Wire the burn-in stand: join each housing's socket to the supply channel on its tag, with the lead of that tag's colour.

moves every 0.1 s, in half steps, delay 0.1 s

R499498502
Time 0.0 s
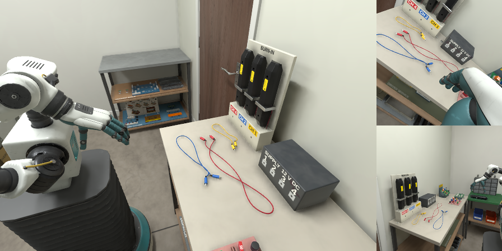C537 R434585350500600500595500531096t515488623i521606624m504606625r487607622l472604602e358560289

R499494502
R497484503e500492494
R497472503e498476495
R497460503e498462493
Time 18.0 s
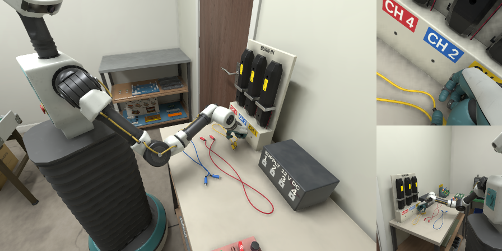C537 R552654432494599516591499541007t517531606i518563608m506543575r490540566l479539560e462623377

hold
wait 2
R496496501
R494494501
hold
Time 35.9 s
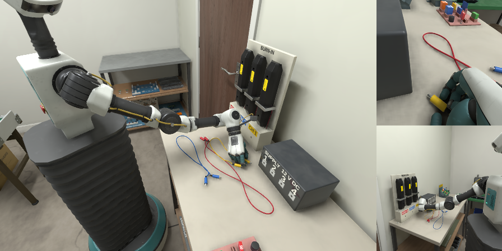C537 R561664398545588483466500406013t518527606i517566608m506544574r490540566l479539560e471610411

R496498501
hold
hold
hold
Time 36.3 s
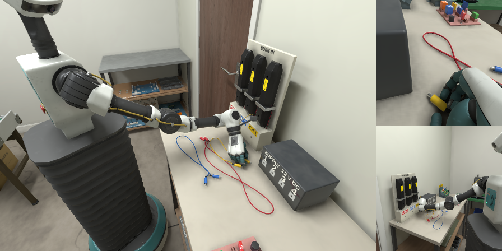C537 R561664398545588483466500406013t518527606i517566608m506544574r490540566l479539560e471610411

R496494499t500505500i501495500
R496494497
R495494495i501495500
R495494495i500495500
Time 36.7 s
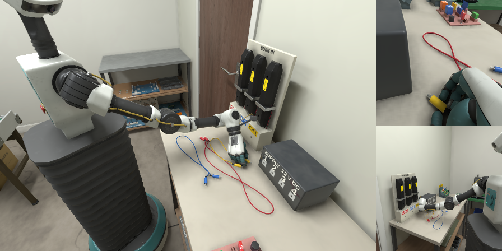C537 R561664398545588483466500406008t518531606i518563608m506544574r490540566l479539560e471610411

R496494497t500501500i500495500
R496494497t500499500i500499500
R496496497t500501499i500498499m500500499r500500499l500500499
R495496495t500504497i501496497m500500497r500500497l500500497
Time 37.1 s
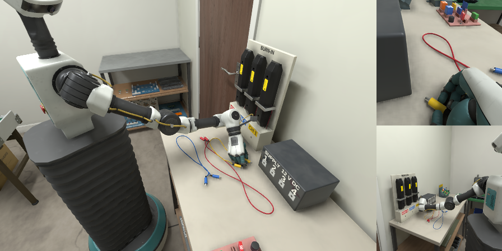C537 R561663397545588484466500406005t518532606i518559608m507544574r490540566l479539560e471611410

Rt500507497i501494496
Rm500500497r500500497l501500497
Rt501506498i501493497m500500497r500500497
Rm500500497r500500497l501501498
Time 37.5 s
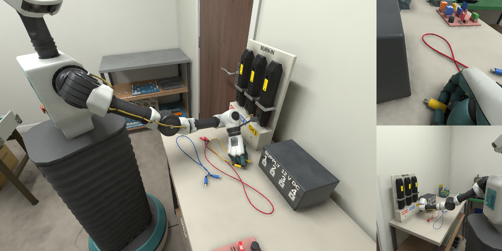C537 R561664397545588483466500406002t517534605i518558607m507544571r490540563l479540557e471611409

Ri501492497m500500497r500500497l500500498
Rt501506498m500500497r500500497l500500498
Ri502492496m500500497l500500498
hold
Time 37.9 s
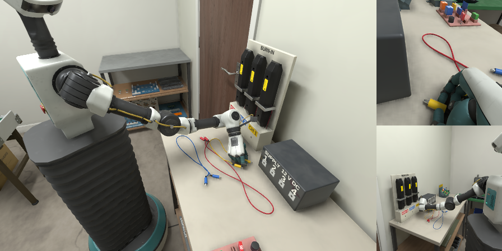C537 R561664397545588483466500406001t517535605i518557608m507544567r490540559l479540554e471611409

Rm500500497r500501498l500501498
hold
R496492501
R496478501502496500500m500501499r499501499l500501499
